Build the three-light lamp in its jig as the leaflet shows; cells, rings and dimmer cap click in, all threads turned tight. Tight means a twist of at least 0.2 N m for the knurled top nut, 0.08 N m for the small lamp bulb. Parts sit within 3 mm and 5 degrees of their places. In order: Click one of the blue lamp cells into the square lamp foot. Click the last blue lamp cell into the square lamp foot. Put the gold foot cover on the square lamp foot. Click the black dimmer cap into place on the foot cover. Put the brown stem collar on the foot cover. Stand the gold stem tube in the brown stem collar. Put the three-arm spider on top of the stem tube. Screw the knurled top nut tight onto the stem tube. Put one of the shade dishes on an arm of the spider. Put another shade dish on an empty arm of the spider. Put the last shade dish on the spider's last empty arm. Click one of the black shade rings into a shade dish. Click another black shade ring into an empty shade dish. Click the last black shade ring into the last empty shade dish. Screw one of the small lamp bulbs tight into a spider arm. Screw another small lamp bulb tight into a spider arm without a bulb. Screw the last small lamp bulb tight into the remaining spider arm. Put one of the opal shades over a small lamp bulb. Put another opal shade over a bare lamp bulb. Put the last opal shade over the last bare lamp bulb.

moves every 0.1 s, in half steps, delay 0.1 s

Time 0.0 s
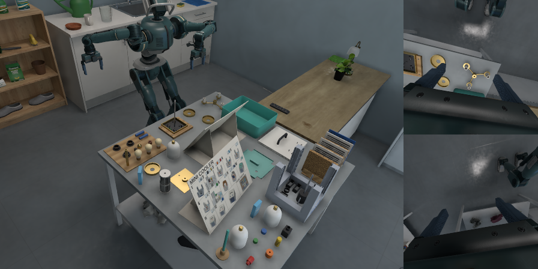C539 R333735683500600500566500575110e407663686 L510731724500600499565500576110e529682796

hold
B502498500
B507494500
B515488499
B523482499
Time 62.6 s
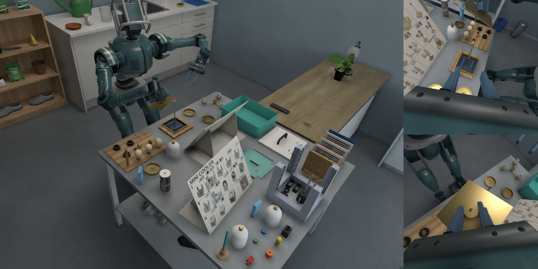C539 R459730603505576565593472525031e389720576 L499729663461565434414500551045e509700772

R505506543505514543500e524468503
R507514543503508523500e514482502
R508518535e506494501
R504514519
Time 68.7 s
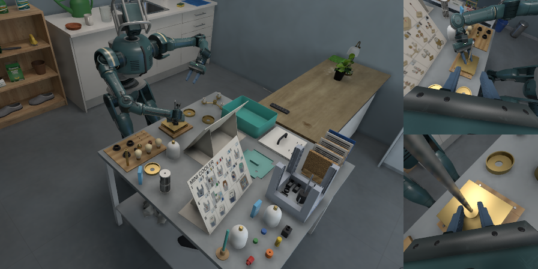C539 R478786628489572568599500515031e410735593 L499729663461565434414500551045e509701772

R500506502
R500514502
R500514502
R500508502
hold
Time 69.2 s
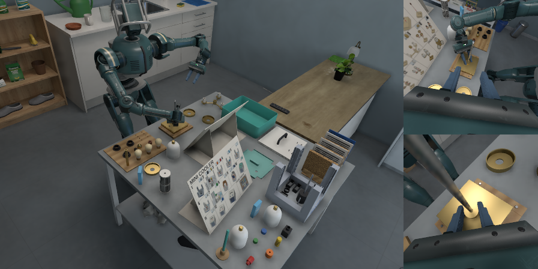C539 R478788628489572568599500515031e410735594 L499729663461565434414500551045e509701772

R500502502
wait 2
R500502502500500500510
R500500500500500500509
R500498498e502492498
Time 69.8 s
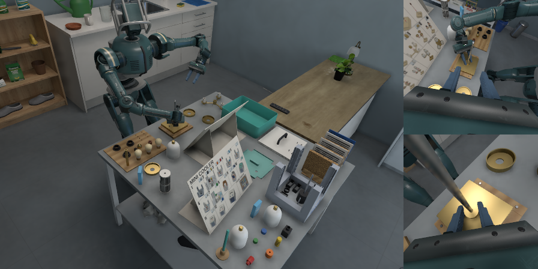C539 R478789628490572568599500515031e410736594 L499729663461565434414500551045e509701772

R501492492e502488496
R502480480
R500470466
R486468446498506500500
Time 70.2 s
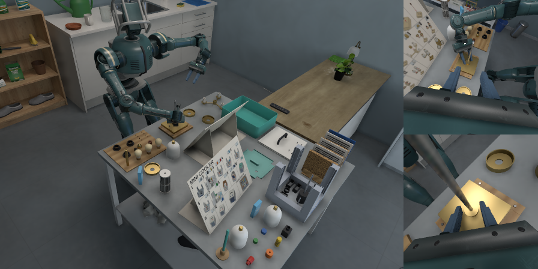C539 R478787626490572568599500515040e410734593 L499729663461565434414500551045e509700772

R468472430496514500500
R451484424494522499500
R440496426492526501500
R436502428492530501500e403490454
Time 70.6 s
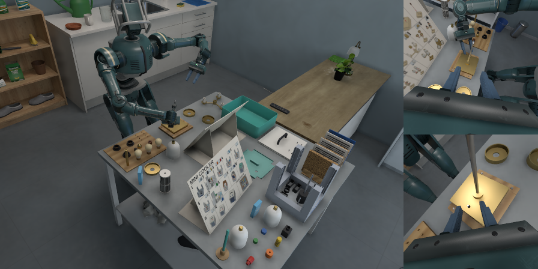C539 R472781612497574567600500505040e400731585 L499729663461565434414500551045e509700772

R436502426492532501500e400486462
R436502426492534501500e403486472
R438504428492536503500e406484481
R436504426492536503500e411480485
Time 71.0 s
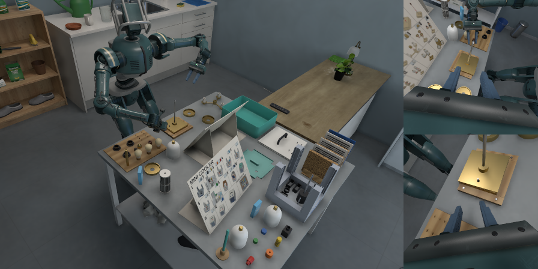C539 R457781596512579560598500481040e378728576 L499729663461565434414500551045e509700772

R436502426492534503500
R437502424491534505500
R438502426491532505500
R436502426491530505500
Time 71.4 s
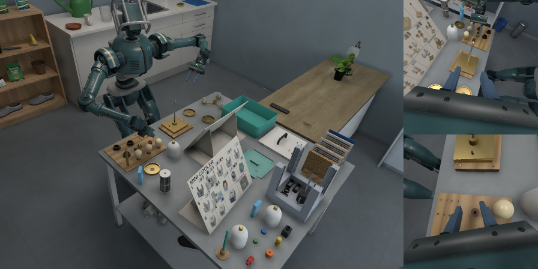C539 R443781579525583550589500455040e359724574 L499729663461565434414500551045e509701772

R436502430493526505500
R449502442496520503500
R463502459498514502500
R477502475498508502500
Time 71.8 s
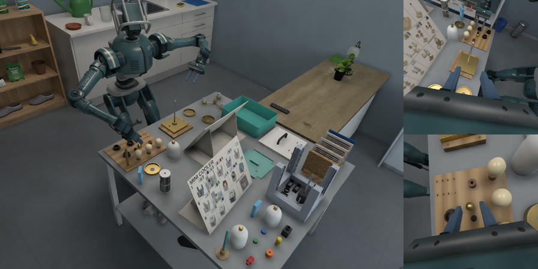C539 R429782564532586540578500438040e347720575 L499729663461565434414500551045e509701772

R488500486
R497500494
hold
R500500500
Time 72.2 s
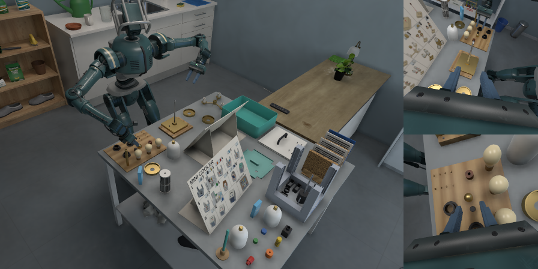C539 R426782560533587538576500435040e344719576 L499729663461565434414500551045e509701772

hold
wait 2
R500512500500500500488
R500526500
R502540500
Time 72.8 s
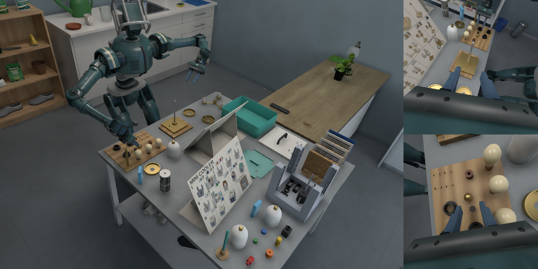C539 R426783560533587538576500435035e345719576 L499729663461565434414500551045e509701772

R500546500500502500500
R500540500
R500528500500500500500
R500516500
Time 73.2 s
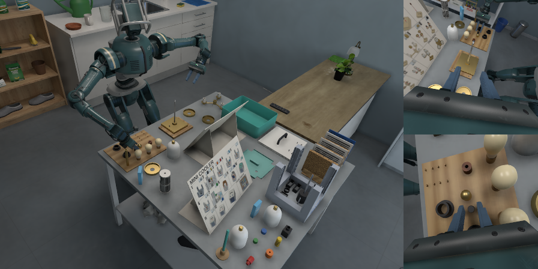C539 R426792560533587538575500434028e346723576 L499729663461565434414500551045e509701772

R500510500
hold
hold
hold
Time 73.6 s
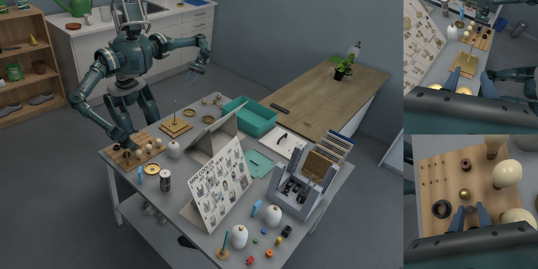C539 R426794560533587538576500435028e347724576 L499729663461565434414500551045e509701772

R500500500500500500472
hold
hold
hold
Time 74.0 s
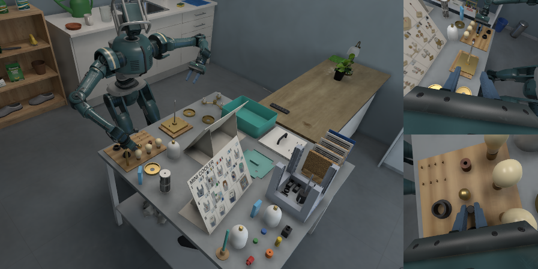C539 R426794560533587538576500435016e347724576 L499729663461565434414500551045e509701772

hold
hold
R500492500e498488498
R500480500
R505468507
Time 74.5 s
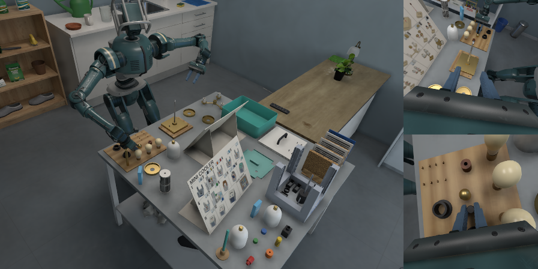C539 R426793560533587538576500435016e347723576 L499729663461565434414500551045e509700772

R516460522
R533464542
R551478564
R559490578
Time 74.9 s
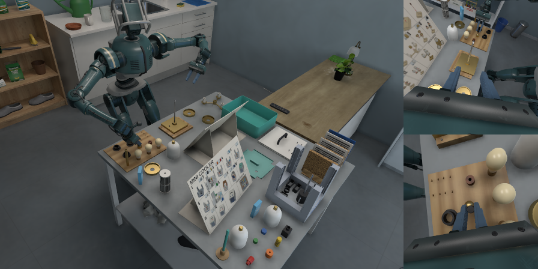C539 R431786567533587538576500435016e346720576 L499729663461565434414500551045e509700772

R561494580
R561492580
R561492580
R561492582e549510496
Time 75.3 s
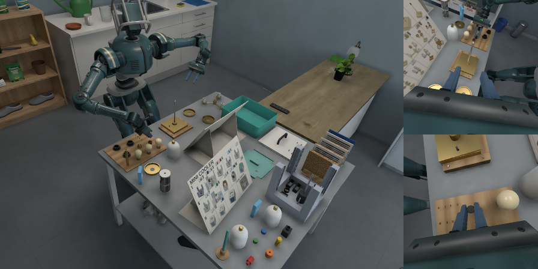C539 R445784585533586538576500435016e353723575 L499729663461565434414500551045e509700772

R561492582
R561492580
R561492580500502500500
R554492571
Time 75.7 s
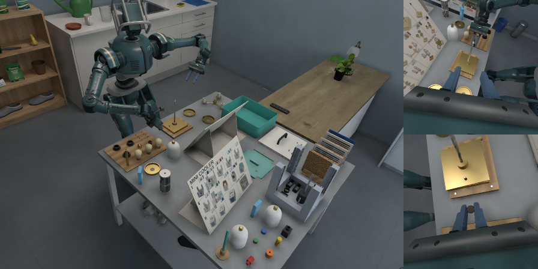C539 R459782603533586538576500435016e365726575 L499729663461565434414500551045e509701772

R542494555
R526496535
R516498520
R507500511
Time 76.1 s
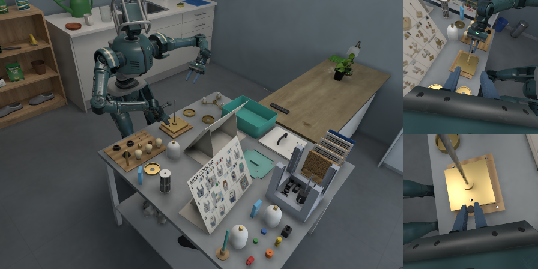C539 R467781614533586538575500434016e376729576 L499729663461565434414500551045e509701772

R503500504
hold
hold
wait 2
R511506511
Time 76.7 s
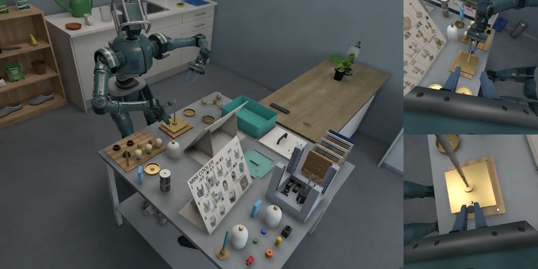C539 R468781615533586538575500434016e377729577 L499729663461565434414500551045e509701772

R520514520
R516518516498500502500e525504507
R507518507e512500503
R504514502
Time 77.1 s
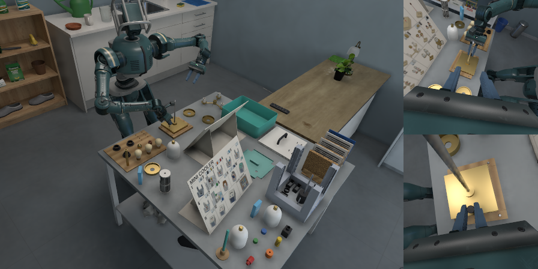C539 R471784618533587538575500434016e381731578 L499729663461565434414500551045e509700772

R500514502
R500512500
R500512500
hold
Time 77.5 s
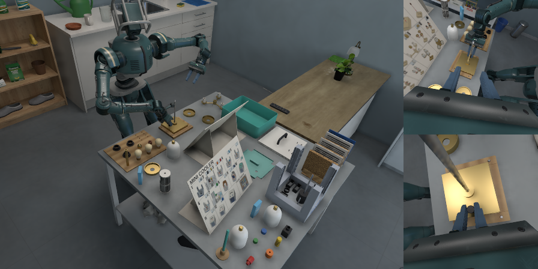C539 R471786618533587538575500434016e382731578 L499729663461565434414500551045e509700772

hold
hold
R502504498
R502510498
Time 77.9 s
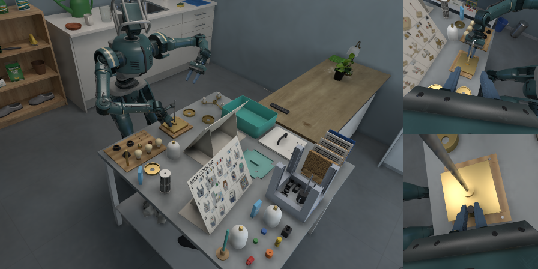C539 R471788618532587537575500434016e382732578 L499729663461565434414500551045e509700772

R502516500
R502518500
hold
R502516498500500500500
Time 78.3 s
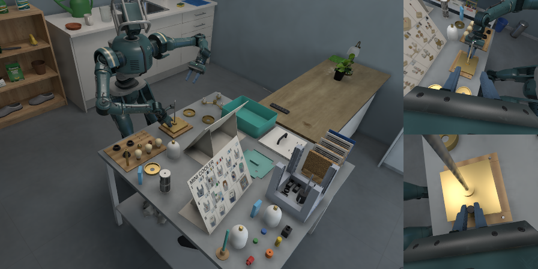C539 R471789618533587538575500434016e381733579 L499729663461565434414501551045e509700772

R502510498
R502504498
R502500498
R502496498
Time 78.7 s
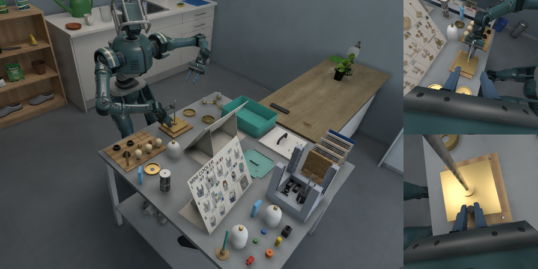C539 R471789618533587538576500435016e381733579 L499729663461565434414500551045e509700772

hold
hold
R502498500500500500523
R500500500
R498498498
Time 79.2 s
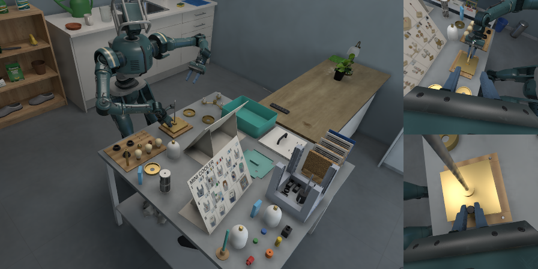C539 R471789618533587538576500435022e381733579 L499729663461565434414500551045e509700772

R495492495
R491478491
R486468482
R472468462502506498500
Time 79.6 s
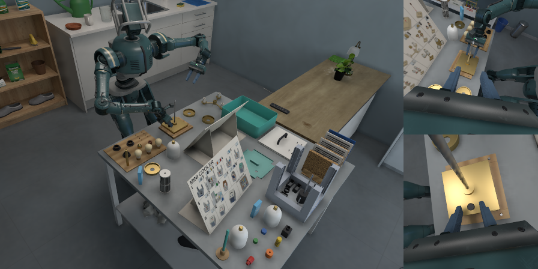C539 R470785616533587538576500435039e380731578 L499729663461565434414500551045e509700772

R460474443507512495500
R456488432511516491500
R456498428511520489500e418486494
R456502428512524487500e418482498
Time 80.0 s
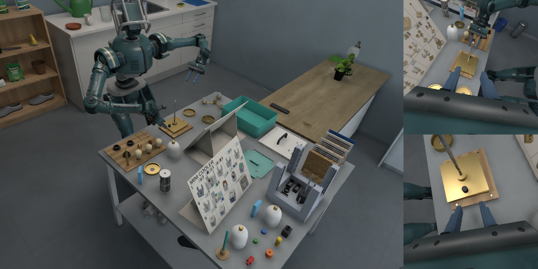C539 R461781604541583539569500427039e367728575 L499729663461565434414500551045e509700772

R454502426512524485500
R456500426510522485500
R456502428510520487500
R465502441507516491500
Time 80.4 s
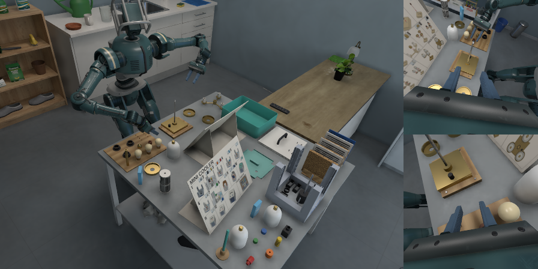C539 R451781587556574537555500416039e349725576 L499729663461565434414500551045e509700772

R475502459505510495500
R485500476502506496500
R491500487
R497500494
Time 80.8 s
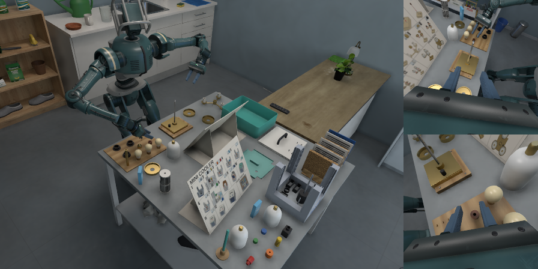C539 R446781579562571535549500413039e342723578 L499729663461565434414500551045e509700772

hold
hold
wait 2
R500514500
R502528500
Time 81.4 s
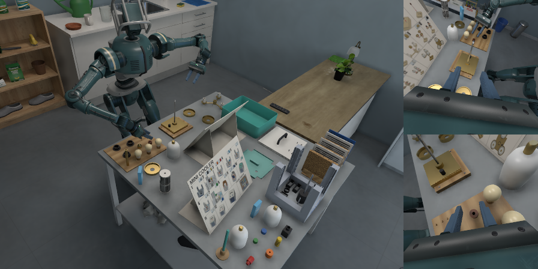C539 R445781578562571535549500413039e342723578 L499729663461565434414500551045e509700772

R502540502
R500544500
R500540500
R500530500
